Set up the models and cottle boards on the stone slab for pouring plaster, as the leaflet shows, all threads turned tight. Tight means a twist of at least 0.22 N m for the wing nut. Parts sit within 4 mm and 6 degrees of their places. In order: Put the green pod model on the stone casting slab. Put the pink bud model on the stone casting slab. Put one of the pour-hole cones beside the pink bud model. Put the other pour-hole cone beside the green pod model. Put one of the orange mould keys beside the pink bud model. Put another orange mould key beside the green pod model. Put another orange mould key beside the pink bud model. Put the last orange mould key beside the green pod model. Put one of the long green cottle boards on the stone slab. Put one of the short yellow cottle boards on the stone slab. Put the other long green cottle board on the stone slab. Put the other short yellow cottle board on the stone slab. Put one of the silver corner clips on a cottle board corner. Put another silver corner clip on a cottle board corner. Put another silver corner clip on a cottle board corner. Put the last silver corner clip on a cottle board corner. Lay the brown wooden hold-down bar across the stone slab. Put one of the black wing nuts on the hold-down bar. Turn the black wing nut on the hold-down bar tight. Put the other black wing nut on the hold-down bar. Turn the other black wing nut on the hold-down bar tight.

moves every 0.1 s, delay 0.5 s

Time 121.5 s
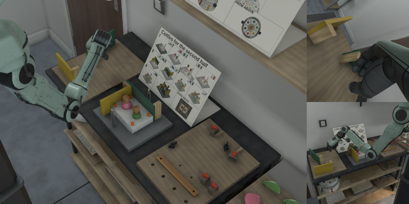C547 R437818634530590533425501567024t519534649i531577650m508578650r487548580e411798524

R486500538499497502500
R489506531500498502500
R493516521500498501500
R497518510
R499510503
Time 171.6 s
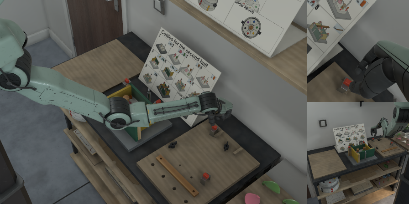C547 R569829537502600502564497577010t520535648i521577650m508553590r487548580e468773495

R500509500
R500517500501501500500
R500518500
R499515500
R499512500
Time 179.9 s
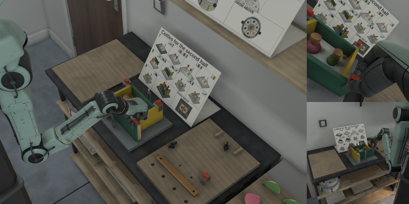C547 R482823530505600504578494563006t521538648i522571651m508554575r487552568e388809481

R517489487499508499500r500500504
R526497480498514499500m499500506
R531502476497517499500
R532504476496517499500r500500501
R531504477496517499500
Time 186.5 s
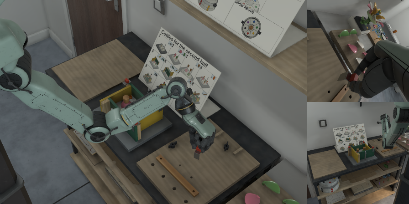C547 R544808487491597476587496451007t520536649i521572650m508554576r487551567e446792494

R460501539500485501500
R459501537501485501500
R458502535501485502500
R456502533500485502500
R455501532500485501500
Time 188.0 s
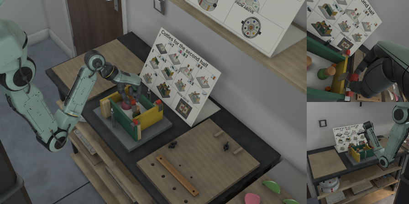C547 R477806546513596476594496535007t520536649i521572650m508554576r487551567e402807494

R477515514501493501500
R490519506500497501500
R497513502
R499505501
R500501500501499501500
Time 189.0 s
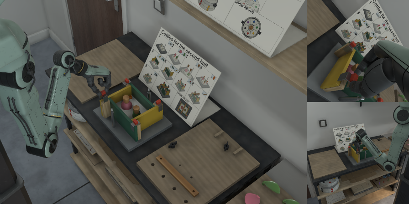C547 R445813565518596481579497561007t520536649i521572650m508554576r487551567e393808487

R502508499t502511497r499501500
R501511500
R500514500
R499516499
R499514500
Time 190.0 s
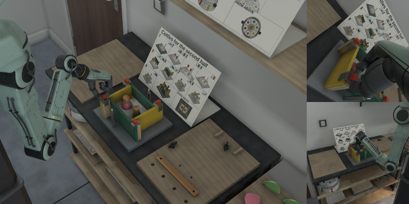C547 R445821564517597480580498559007t520537648i521573650m508554576r486552567e392809484

Rt500503499i500498499
Rt500499500i500501500
hold
Rt500499500
Rt500499500i500501500
Rt500497500i499503500
Rt500495500i499505500
Rt500497500m500500501r500499501
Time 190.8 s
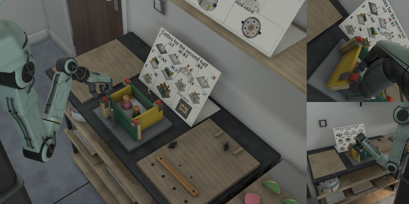C547 R445823564517597480580498559009t520536648i521574650m508554576r486552567e392809482

Rt500499500m500497504r500498506
R500498500t500501500i500501500m500499509
R500490500m500499508r501499506
R500484500m500500504r501499506
R500488500m500500503r501499506
Rm500500503r500499504
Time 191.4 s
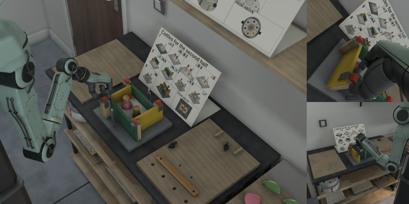C547 R445823564517597480580498559016t519531648i520579650m508554577r486551568e392809482

Rm500501504
Rm500500503
Ri500501500m500500502
Rt500495501i499507501m500500501
Rt499482503i498521502
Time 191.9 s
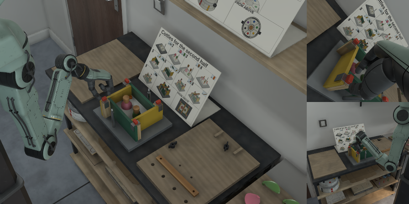C547 R445819564517597480580498560015t520532648i520580650m508551585r487549578e392809484

Rt500467502i499531501
Rt500463498i500536497m500501500
Rt501472496i501525496
hold
hold
hold
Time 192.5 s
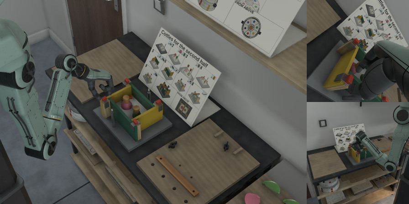C547 R445819564517597480580498559025t519526650i519588652m508552589r487548579e392809485

R511500480499500499500t500501500i500498500
R522500461t500505501i500495501
R525500453499500499500t500508501i500492501
R525499453498500498500t500510501i500493500
R524500456497500498500t500511500i500494499
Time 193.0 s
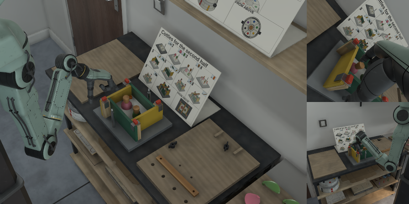C547 R445819564517597480580498559082t520487648i520625648m508553589r487548579e392809485

R523501459497499498500t500511500
R523500461497499497500t499511500i499495499
R524500463497500497500t500509499i500493500
R526500465497500498500t500510493i500491496
R528500467497500498500t501511485i500490490
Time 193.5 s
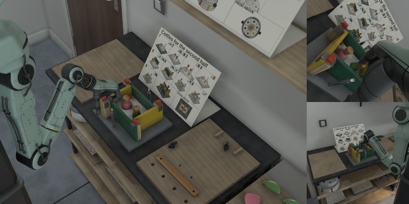C547 R456818545518596479580498560069t520495649i520614652m508553589r487548579e386808474

R530500468497500498500t501510483i501490485
R533500468497500498500i502491484
R535500467497499497500t501506493i502491490
R538500467496499497500t501507497i501496495
R541500468496500498500t501504498i501497499
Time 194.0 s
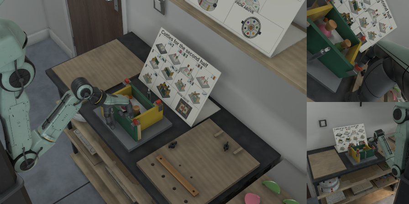C547 R470819523521594474579499561046t520512647i520602650m508553589r487548579e378807472

R542500470497500498500i500497500
R543501470497499497500
R543503471497499497500i499500500
R542506471497500498500t500502500i500498499m500500499
R541513472497500498500t500500501i500499500m500500501
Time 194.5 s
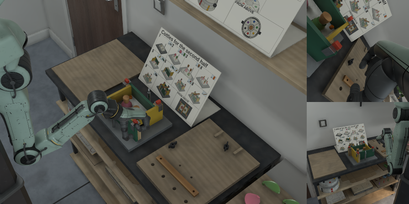C547 R489819505525592470578499562025t522525629i522587630m508553589r487548579e383808480

R539520475497500497500t500501500i500499500
R530531481497499497500m500500501
R520540487497499498500t500501500
R509540495498500498500
R502534500499500498500
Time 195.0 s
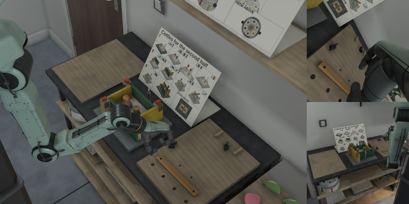C547 R513820488528590466578500563022t522527628i522585630m508553589r487548579e401808483

R499521502
hold
hold
hold
R500509501
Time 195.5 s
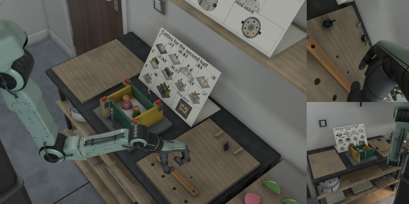C547 R527837478531587462577500563021t522528629i523584630m508553590r487548579e406808481

R500517502
R500518502
R500515501
R500513500
R500509500
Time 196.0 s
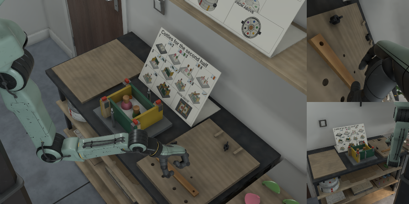C547 R527843478532587462577500563021t522528629i523584630m508553590r487548579e404808482

R499505500
R500501500
hold
Rt500502500i500498500
Rt500505500i501495500
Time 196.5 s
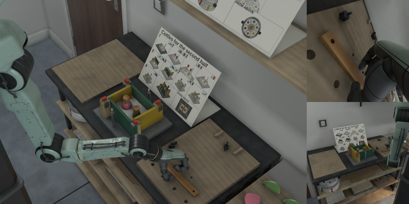C547 R527851479532587462577500563021t522528629i523584630m508553590r487548579e403808482

hold
Ri501495500
Rt500502500i500495500
Ri500495500
Rt500502500i499500500
Rt500500499i500499499m500500499
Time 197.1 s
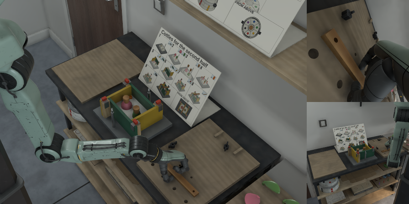C547 R527853479532587462577500564018t522530629i523582630m508553590r487548579e403808482

Rt500502498i500497498m500500497r500500498
Rt501504498i501494498m500499496r500500496
Rm500500496
Rt501505499i501494499m500500496r500500496
Ri501494498m500500496r500500497
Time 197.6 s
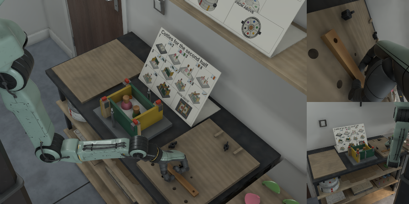C547 R527853479532587462577500564012t522534629i523577631m508553590r487548579e403808482

Rt500505498m500500496r500500497
Rm500500496r500501497
hold
R500496500m500500496r500501497
R500489500
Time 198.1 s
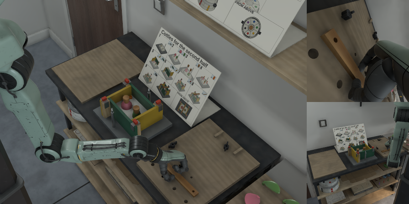C547 R527852479532587462577500564010t523535629i524575631m508553583r487548574e403808482

R500476500m500501497r500501497
R500465500
R499455501500499500500
R497451504500498500500m500501499r500502499
R492455513500492501500
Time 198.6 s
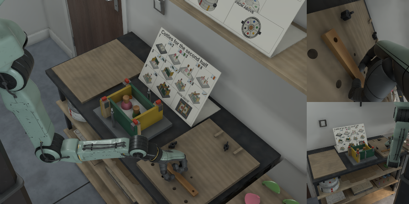C547 R527851479532587462577500564009t523535628i524575631m508553578r487550570e403808482

R486461522500486501500
R482472529500483500500
R479482533500482500500
R478490534500482501500
R479494534500482501500
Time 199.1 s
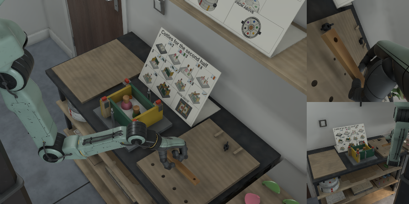C547 R526829480534586463575499566010t523535628i524575631m508554576r487551567e406808482

R480498533500482501500
R480500532501482501500
R480501532501482501500
R480500532500481501500
R480500532500481501500
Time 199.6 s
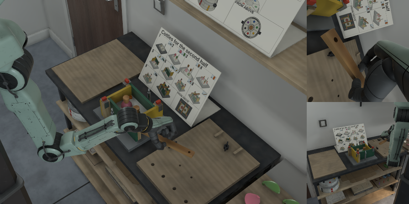C547 R516817497544586475550500587010t523535628i524575631m508554575r487552567e405808482

R481501531501482501500
R481501531501482501500
R481500531501481501500
R481500532501481500500
R481501533501482500500
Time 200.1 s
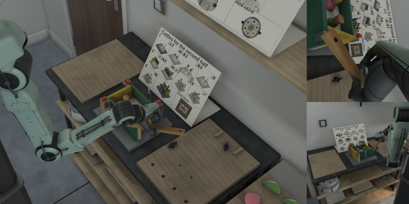C547 R505817516550586491517501599010t523535628i524575631m508554575r487552567e402808483

R481500533500482501500
R480500533500482501500
R479501535501482501500
R479500536501482501500
R479500536501483501500
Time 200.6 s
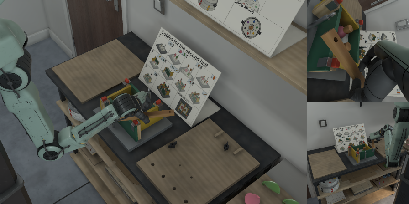C547 R494817534550586508483500598010t523535628i524575631m508554575r487552567e403808484

R480501534500485501500
R486506525500489500500
R491510515501493500500
R495507507
hold
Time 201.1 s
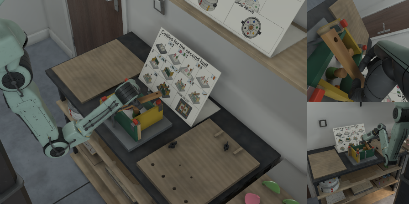C547 R482817556543587526448500586010t523535628i524575631m508554575r487552567e408807489

hold
hold
R500506500
R500511500
R500512500
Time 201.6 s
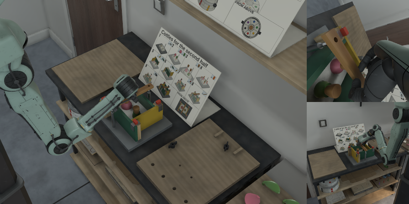C547 R477820564540587530439500579010t523535628i524575631m508554575r487552567e408807490

R500511499500499500500
R500512499
R500513500
hold
Rt500503500i501493497
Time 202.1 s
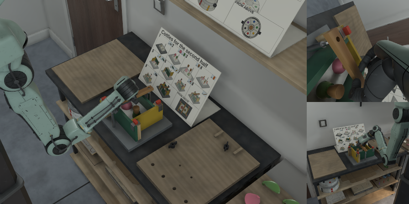C547 R477823564540587531439500579010t523535628i524575631m508554575r487552567e407807490

hold
hold
R499500501500501499500
R498500502500502500500
hold
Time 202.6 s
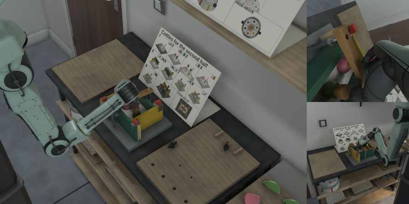C547 R477827564539587531438500578010t522536628i524576630m508554575r487552567e406807489

R499500501
hold
R499500500
hold
hold
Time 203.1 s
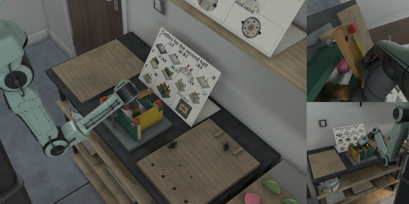C547 R477828564540587530440500580011t522535629i524575630m508554575r487552567e405808489

hold
R499499501
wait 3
R499500500
hold
R500499501t501505498i501494498
R499499501
hold
hold
R498500500
R499500500
hold
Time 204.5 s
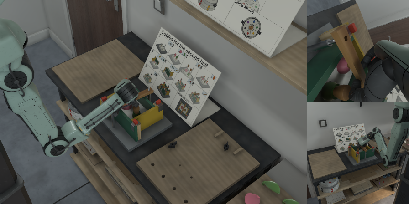C547 R477828564540587530439500580011t522534630i524574630m508554575r487552567e405808489

hold
hold
R500500500
hold
R500499501
R499499501
hold
R499500500
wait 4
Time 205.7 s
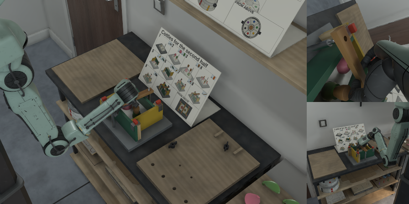C547 R477828564540587530439500580011t523534630i524574630m508554575r487552567e405808489

hold
R499501500
R499502500
R499503500
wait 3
Rt500503499i500497499
Rt501500500i500499500
Rt500499500i500501500
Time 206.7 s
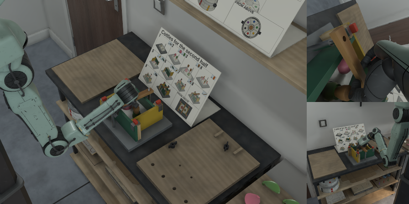C547 R477829564540587530439500580011t522534630i524574630m508554575r487552567e405808489

hold
Rt500499499i500501499
Rt500499500i500501500
Rt500495500i499506500m500500501r500500501
Rt500493501i499507500m500499506r500498505
Rt500495499m500499507r500496508
Rt500500499m500500507r500497508
Rm500500507r500499507
Rt500503499m500499506r500500505
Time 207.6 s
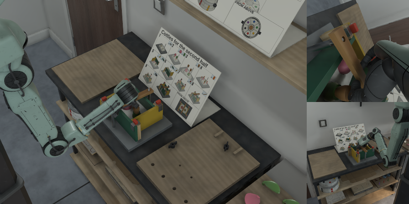C547 R477829564540587530439500580014t522532630i524576630m508554575r487552567e405808489

Rm500499505
hold
hold
R500494500
R500487500
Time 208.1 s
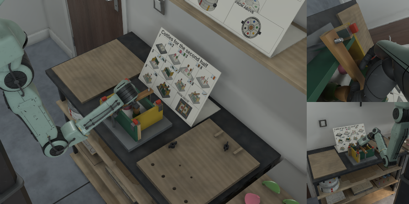C547 R476829564540587530439500580021t522528629i523583630m508554584r487549576e404808489

R500482500
R500482500
R500489500
hold
hold
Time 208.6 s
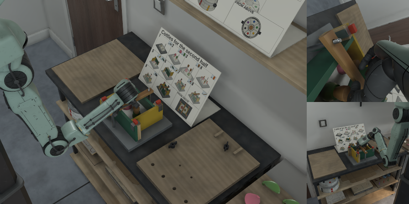C547 R477827564540586530439500580019t522529628i523583630m508552589r487549579e405808489

hold
Rt500500502i500501503
Rt501493510i498510512
Rt501478519i497525519
Rt501467518i497533515
Rt500468509i500527505
Rt497480501i501513499
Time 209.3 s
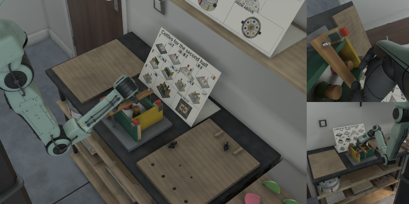C547 R477821564540587530439500580019t522529628i523583630m508552589r487549579e407807490

Rt496491498i500506498
Rt497495499
Ri500507498
hold
hold
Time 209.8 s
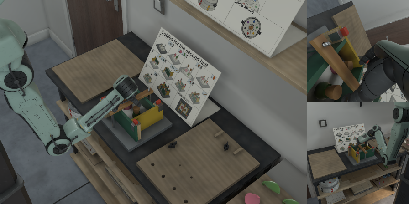C547 R477821564540587530439500580073t523494649i520620650m508552589r487549579e407807490

R501489499500505500500t500508501i500495501
R504480497499510501500t500512501i500491501
R507483493499513502500t500513501i500489501
R511490490499516503500t500512500i500491500
R513494489499518503500t500511500i500491500
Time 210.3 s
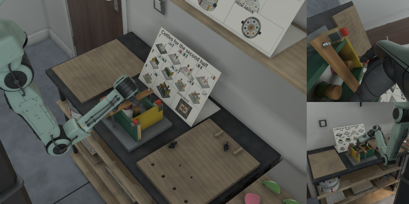C547 R477821564540587530439500580082t520487647i520625649m508552589r487549579e407807490

R513496488499518503500t500511500i500490500
R512498488499518503500t500511500i500489500
R512499489499518503500t500511500i500489500
R512500489499518502500t500510500i500489500
R512500489500518502500t500510500i500489500
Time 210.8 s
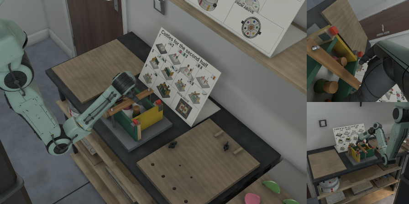C547 R480814560542588521456500590062t520501649i520613650m508552589r487549579e408807490

R512499490500517503500t500509500i500489500
R512499490500517503500t500509500i500489500
R512500490500518502500t500499500i500498500
R512500490501518502500t500504499i500495499m500500498r500500498
R511499490501518502500t500499500i500498500m500500501r500500501
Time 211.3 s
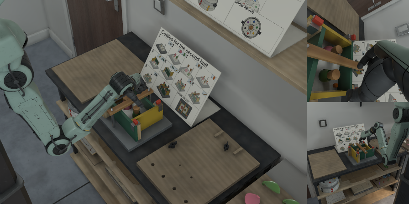C547 R487813553541591504490500600037t520518649i520596650m508552589r487549579e407807490

R511499489501518503500t500504500m500500501r500500501
R511500490501517503500t500499500i500501500
R512500490501517502500t500504499i500496499m500500499r500500499
R512500490501518502500t500501500i500499500m499500500r500499500
R511500490501518502500t500500501i500501500r500499500
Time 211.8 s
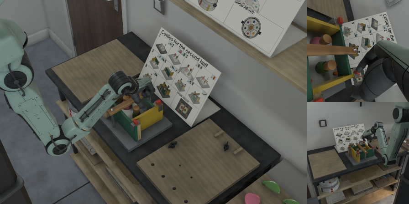C547 R494813546534594491528499596021t520527648i520583650m508553588r487549578e407807490

R511500490502518502500t500503500i500498500m500500499r500500499
R511500489502518501500t501508499i501492499m500500496r500500496
R511500489502518501500t500501500i500501500m500500501r500501500
R511501490502517502500i499503501m500500502r500500502
R511501490502517501500
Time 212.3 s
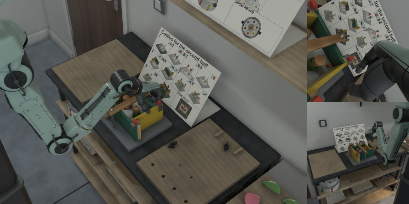C547 R500813541525595484556499583017t520530648i520581649m508552589r487548579e409807491

R512501489502518501500
R512502489503518501500
R511502489503518500500
R511503489502518500500
R511504489503517501500
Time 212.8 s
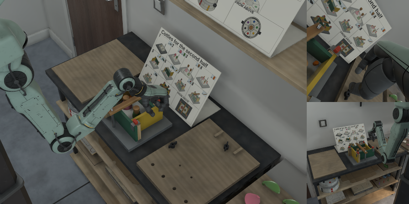C547 R506813535515597482581499558015t520532648i521580650m508552589r487548579e412806492

R511504489503517500500
R511505489502518500500
R510507490503518500500
R510508490503518499500
R509509490502517499500
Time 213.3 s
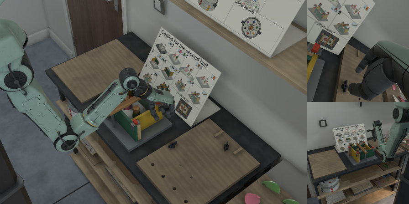C547 R512815528507598483596498526017t520531649i520582650m508552590r487548580e415805494

R509510491502517499500
R508512491503518499500
R507514492503518498500
R505516494502518498500
R503517496502517498500
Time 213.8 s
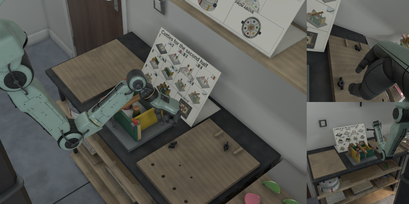C547 R518818523501599488600498491017t520531649i520582650m508552590r487548580e419804495

R502518498502517498500
R501520499502517498500
R500521499502516498500
R499521500502512499500
R499513500501507499500
